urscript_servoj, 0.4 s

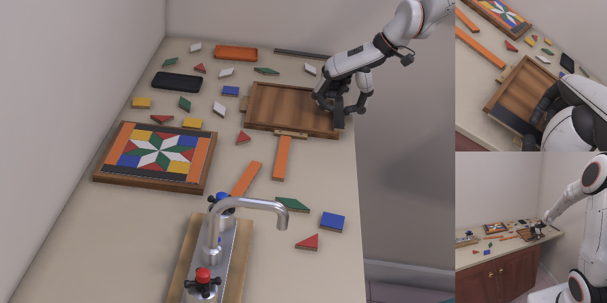R joints 8 11 120 39 23 -68, 624 -9 22, 0 0 -100, 97 25 0, 8, tips 25 45 155, 25 86 157, 9 62 105, -14 57 93, -30 55 85. Torso joints 495. Base. Camera 395 1387 768, 29 -79 -54, -92 -39 7
servoj([0.1446, 0.2007, 2.0871, 0.6829, 0.3939, -1.1791])
rq_move(240)
set_thumb([0.025, 0.045, 0.155])
set_index([0.025, 0.086, 0.157])
set_middle([0.009, 0.062, 0.105])
set_ring([-0.014, 0.057, 0.093])
set_little([-0.030, 0.055, 0.085])
set_torso([0.495])
set_base([0.000, 0.000, 0.0000])

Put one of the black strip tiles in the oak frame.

servoj([0.1447, 0.2010, 2.0873, 0.6840, 0.3936, -1.1800])
rq_move(255)
set_thumb([0.025, 0.047, 0.153])
set_index([0.025, 0.082, 0.155])
set_middle([0.009, 0.062, 0.102])
set_ring([-0.014, 0.057, 0.091])
set_little([-0.030, 0.056, 0.083])
